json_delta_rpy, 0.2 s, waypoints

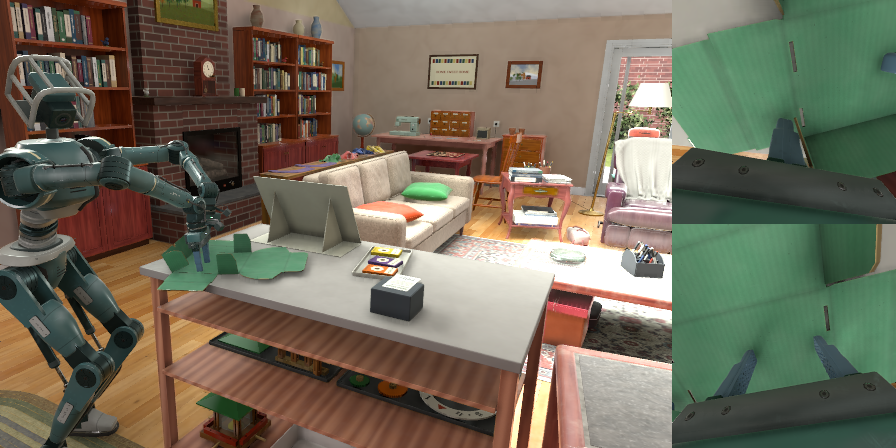R 529 -34 16, 10 0 -99, 2 -100 0, 80. L 479 158 25, -7 -12 -99, -41 -90 14, 0. Base. Camera 1056 -1677 608, -4 97 -26, 100 4 2

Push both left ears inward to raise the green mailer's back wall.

{"right": {"position": {"x": -0.1, "y": 0.0, "z": -17.8}, "rotation": {"roll": 0.2, "pitch": 0.0, "yaw": 0.1}}, "left": {"position": {"x": 7.4, "y": -21.4, "z": -1.6}, "rotation": {"roll": -1.9, "pitch": 1.7, "yaw": 9.5}}, "base": {"forward": 0.1, "left": 0.2, "turn_left": 0.0}}
